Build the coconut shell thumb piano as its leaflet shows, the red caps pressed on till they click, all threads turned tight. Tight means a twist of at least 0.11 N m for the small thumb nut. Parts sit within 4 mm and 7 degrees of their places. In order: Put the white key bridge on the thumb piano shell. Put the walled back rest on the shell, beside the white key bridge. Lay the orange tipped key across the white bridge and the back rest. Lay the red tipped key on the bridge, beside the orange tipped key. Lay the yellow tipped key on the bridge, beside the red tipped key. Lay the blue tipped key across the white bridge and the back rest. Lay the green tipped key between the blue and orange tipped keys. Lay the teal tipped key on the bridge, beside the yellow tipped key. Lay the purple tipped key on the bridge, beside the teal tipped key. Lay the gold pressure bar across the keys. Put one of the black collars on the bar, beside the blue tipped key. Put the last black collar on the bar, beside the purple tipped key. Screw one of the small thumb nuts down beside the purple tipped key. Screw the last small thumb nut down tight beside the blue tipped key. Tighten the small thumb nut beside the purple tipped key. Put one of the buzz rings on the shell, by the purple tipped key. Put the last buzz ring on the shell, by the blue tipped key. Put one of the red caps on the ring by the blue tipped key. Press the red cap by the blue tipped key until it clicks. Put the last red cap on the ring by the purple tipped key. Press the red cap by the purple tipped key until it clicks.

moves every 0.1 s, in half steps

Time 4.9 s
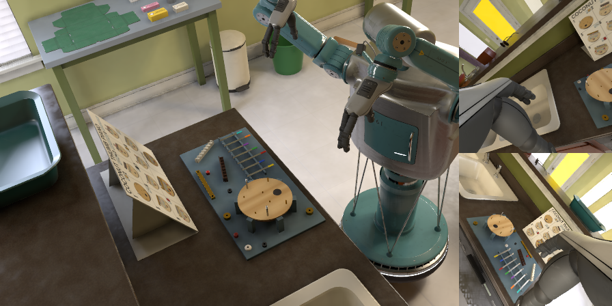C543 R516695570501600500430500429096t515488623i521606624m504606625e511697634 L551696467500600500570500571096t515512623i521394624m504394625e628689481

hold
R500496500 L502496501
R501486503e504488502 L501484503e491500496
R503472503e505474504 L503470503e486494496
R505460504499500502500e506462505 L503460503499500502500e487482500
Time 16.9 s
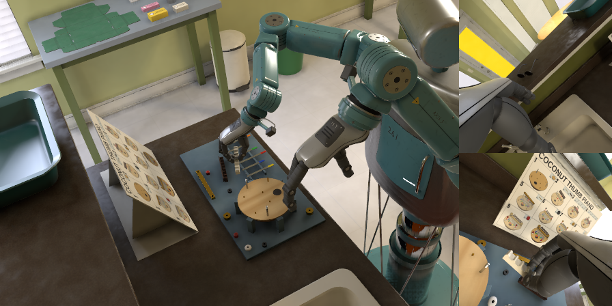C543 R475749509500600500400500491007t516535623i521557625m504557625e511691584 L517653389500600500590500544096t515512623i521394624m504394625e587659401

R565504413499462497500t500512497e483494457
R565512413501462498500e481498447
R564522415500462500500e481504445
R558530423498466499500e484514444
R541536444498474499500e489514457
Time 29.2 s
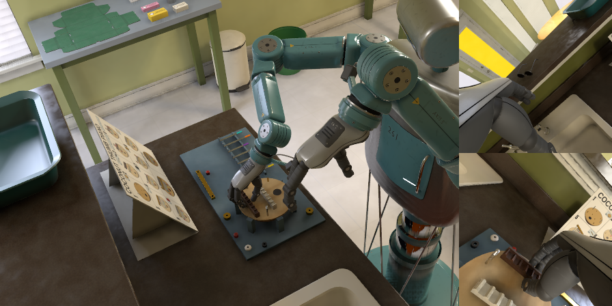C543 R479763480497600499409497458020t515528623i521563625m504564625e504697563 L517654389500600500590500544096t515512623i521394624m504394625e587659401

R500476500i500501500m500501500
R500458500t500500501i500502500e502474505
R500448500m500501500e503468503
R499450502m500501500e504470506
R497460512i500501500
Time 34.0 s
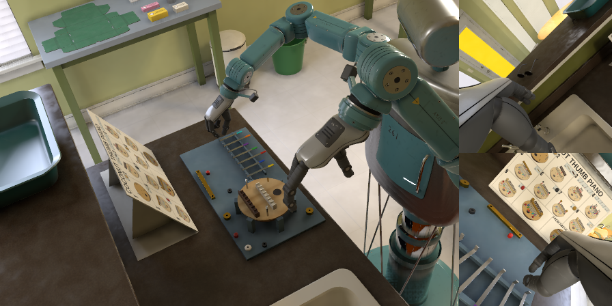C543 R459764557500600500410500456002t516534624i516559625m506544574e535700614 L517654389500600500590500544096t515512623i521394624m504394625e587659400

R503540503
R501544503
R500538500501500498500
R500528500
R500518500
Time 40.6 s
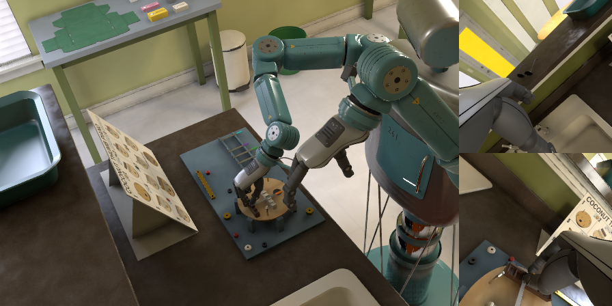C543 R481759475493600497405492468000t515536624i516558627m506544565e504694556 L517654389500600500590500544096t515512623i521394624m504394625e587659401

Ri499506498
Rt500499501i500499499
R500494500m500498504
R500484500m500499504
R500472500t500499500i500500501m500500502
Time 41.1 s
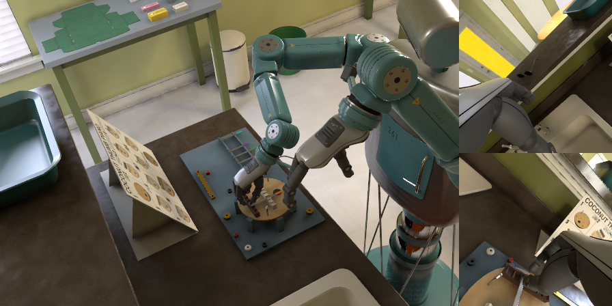C543 R480757475493600497405492468002t515534625i516560625m506542571e504693556 L517654389500600500590500544096t515512623i521394624m504394625e587659401

R502460501i500501500m500500502
R499460511m500500502
R495472531501498498500
R489488557502496496500m500501502e508490559
R484494581502494496500e515490582
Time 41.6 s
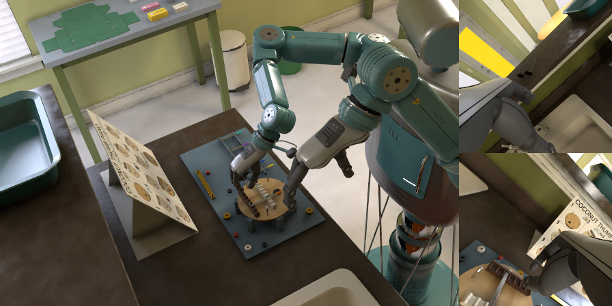C543 R479750484494600497406493467004t515533625i516561625m506543574e505690564 L517654389500600500590500544096t515512623i521394624m504394625e587659401

R483500598502494496500
R483502602502494496500
R483506602502494496500
R482510600502494496500
R482514600504494495500
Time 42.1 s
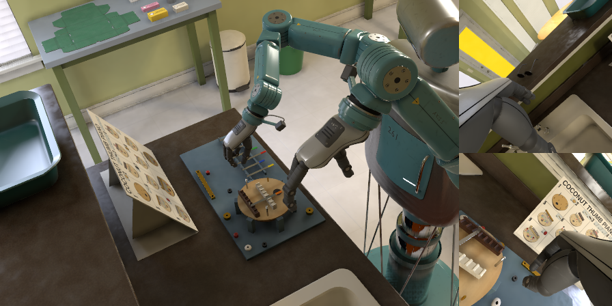C543 R475751510497600498408497461004t515533625i516561625m506544574e514692590 L517654389500600500590500544096t515512623i521394624m504394625e587659401

R483520598504492495500e548512577
R482526595502492496500
R483536589502494496500
R487542571
R493544543501498498500
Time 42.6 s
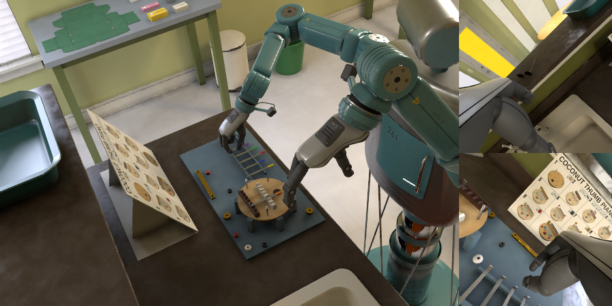C543 R471760532500600500410500456004t515533625i516561625m506544574e526697607 L517653389500600500590500544096t515512623i521394624m504394625e587659401

R498532519
R499516506
hold
hold
hold
R498516499
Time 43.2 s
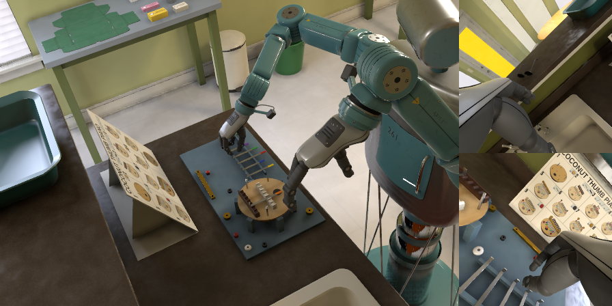C543 R471763534500600500410500456004t515533625i516561625m506544574e527699608 L517654389500600500590500544096t515512623i521394624m504394625e587659401

R497534501
R497544501
R497542501
R499534502
R500524500
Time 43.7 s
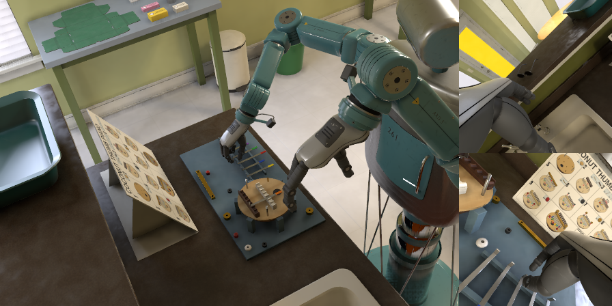C543 R470773534500600500410500456004t515533625i516561625m506544574e525701606 L517654389500600500590500544096t515512623i521394624m504394625e587659401

R500512500
hold
hold
Rt500503500i500498500
Rt500506500i500496500
Ri500495500
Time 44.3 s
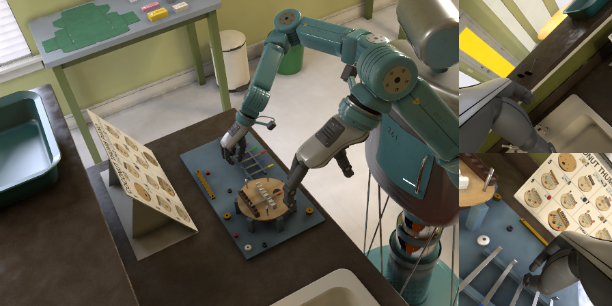C543 R470774534500600500410500456001t515536625i516559625m506544574e525701606 L517654389500600500590500544096t515512623i521394624m504394625e587659401

Rt500505500i500495500
Rt500505500i501495500
Rt500505500i501495500
R500498500t500503499i500497499
R500490500t501506497i501494497m500500498
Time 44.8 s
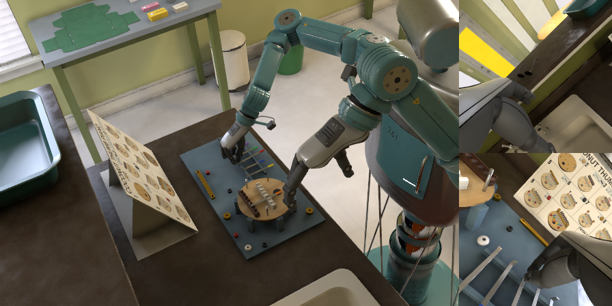C543 R470774534500600500410500456000t515541625i516554626m506544574e525701606 L517654389500600500590500544096t515512623i521394624m504394625e587659401

R500478500t501510496i501490496m500500497
R501456494t501511496i502490496m500500497
R503438484502502501500m500500497e498476499
R508428460502504501500m500500497
R510428436500506500500m500500497
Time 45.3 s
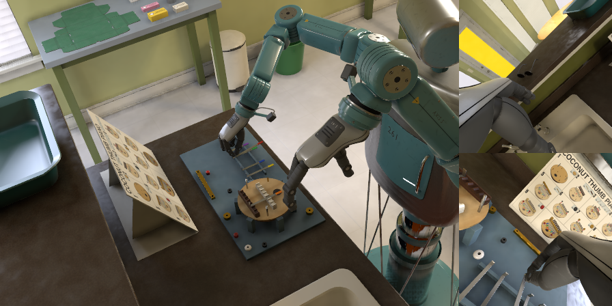C543 R471762530500600500410500457000t515542624i517553625m507544570e524697605 L517653389500600500590500544096t515512623i521394624m504394625e587659401

R514440418500506500500m500500497
R514452407500506500500
R515464401500508500500m500500497
R516474399500508500500e451470411
R517482398500508500500t502510497i501491497m500500497e457472403
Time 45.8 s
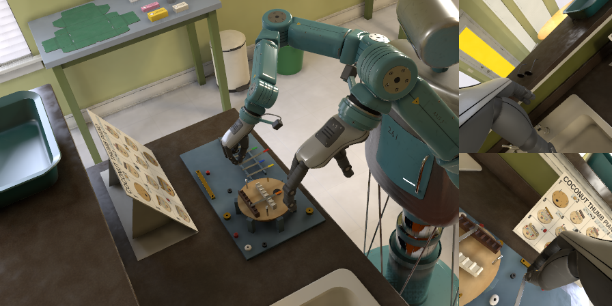C543 R475750506500600500407500463000t515542624i517553625m507544566e512690587 L517654389500600500590500544096t515512623i521394624m504394625e587659401

R517486398500508500500e465482395
R517494398500508500500e470488393
R514500403500508500500m500501498e478494400
R512508426499506502500e487500423
R509514451e493506453
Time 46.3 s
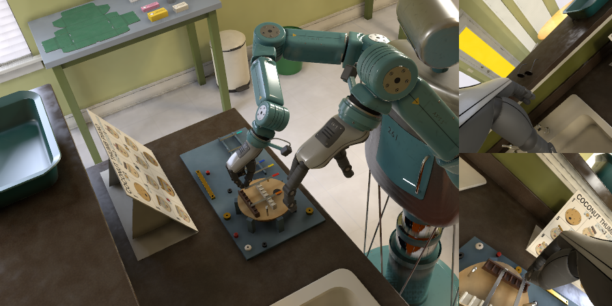C543 R479749481500600501405500470000t515542624i516553625m507545563e505687561 L517654389500600500590500544096t515512623i521394624m504394625e587659401

R504526478e496514476
R501532494498500499500e497516488
R498524499
R500510500
hold
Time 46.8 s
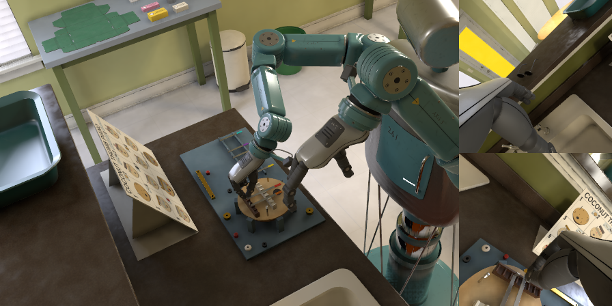C543 R479754478500600500405500470000t515542624i516553625m507545563e504690558 L517654389500600500590500544096t515512623i521394624m504394625e587659401

hold
hold
R501504503500500504500
R503508503498500508500
R505508504496498509500
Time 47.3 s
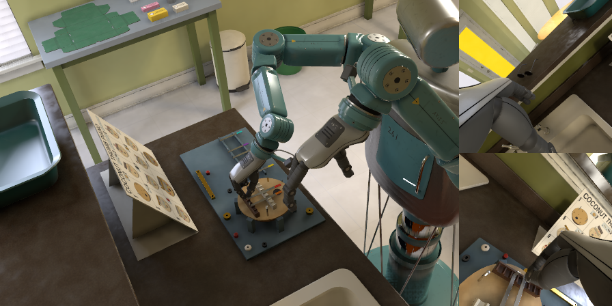C543 R479755479497600500405497470000t515542624i516553625m507545563e504690558 L517654389500600500590500544096t515512623i521394624m504394625e587659401

R505508504497496507500
R504510502
R500510500499498502500
R500510500499498502500
R500508500500496500500
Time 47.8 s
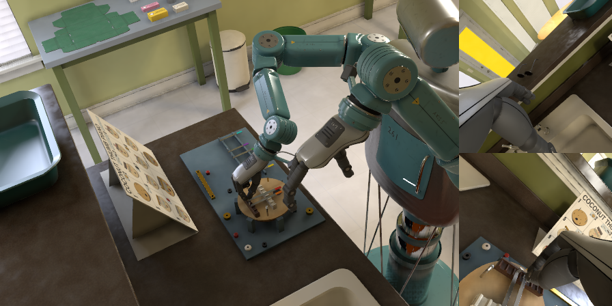C543 R480758479493600498406493468000t515542624i516553625m507545563e504692560 L517654389500600500590500544096t515512623i521394624m504394625e587659401

R500506500500496500500
R500504500500496500500
R498504499500496500500
R498504499500496500500
R496504498500496500500
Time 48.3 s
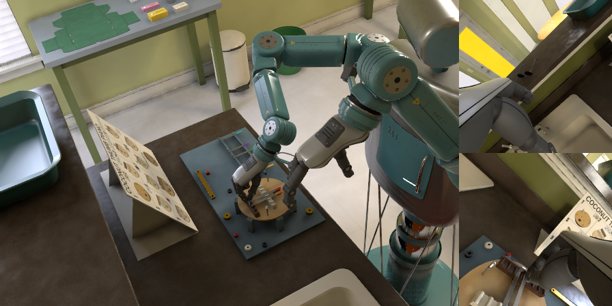C543 R480759479493600497407493465000t515542624i516553625m507545563e504693560 L517654389500600500590500544096t515512623i521394624m504394625e587659401

R496504498
R498502499500498500500
hold
hold
hold
Rt501505498i501495498
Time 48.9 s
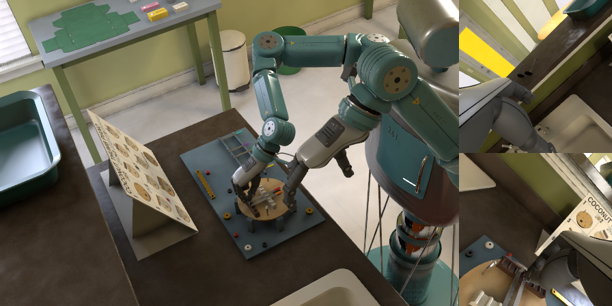C543 R479759479493600497407493463000t515542624i516553625m507545563e504693560 L517654389500600500590500544096t515512623i521394624m504394625e587659401

Rt499500500i500499500
Rt500499500i500501500
Rt500499500i500502500
Rt501498500i500502500
Rt500497500i499503500
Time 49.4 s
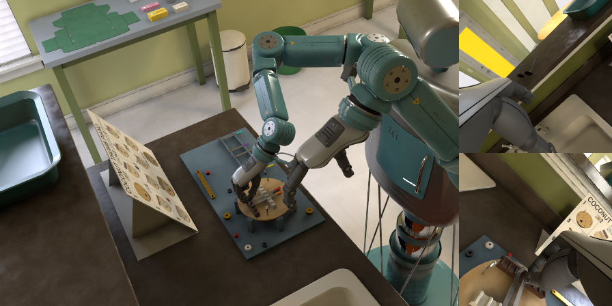C543 R479759479493600497407493463000t515539625i516556626m507545563e504693560 L517654389500600500590500544096t515512623i521394624m504394625e587659401

Rt500496500i499504500
Rt500496500i500502500m500499504
hold
Rm500499508
R500494500
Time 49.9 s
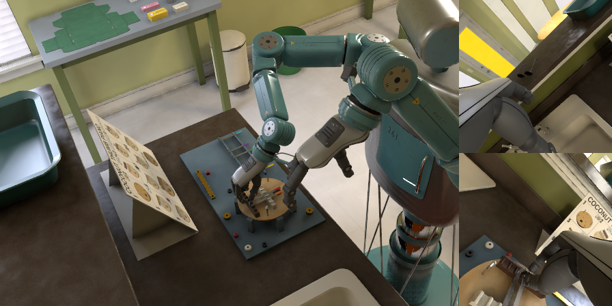C543 R479759479493600497407493463001t515535625i516558626m507543569e504693560 L517654389500600500590500544096t515512623i521394624m504394625e587659401

R500484500
R499470502t500498500i499502500m500500502
R499458502m500500502
R500460513m500500502e505476518
R500474538501498498500m500500502e508482539
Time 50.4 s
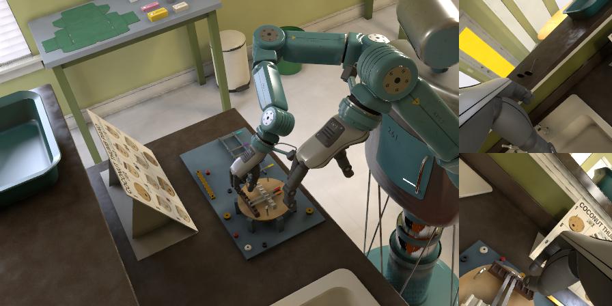C543 R479751481493600497408493463003t515533625i515560626m507543573e505689563 L517654389500600500590500544096t515512623i521394624m504394625e587659401

R497490567502496496500e514490568
R495498591503494495500
R497506602503494495500
R497518607503494495500
R495530601503494495500
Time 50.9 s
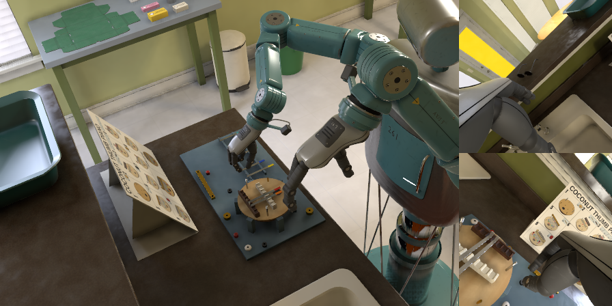C543 R478753506497600499409497458003t515533624i515560626m507543574e512690586 L517654389500600500590500544096t515512623i521394624m504394625e587659400

R496542593503494495500
R499548572502496496500
R499548544502498496500
R499536517
R498518504
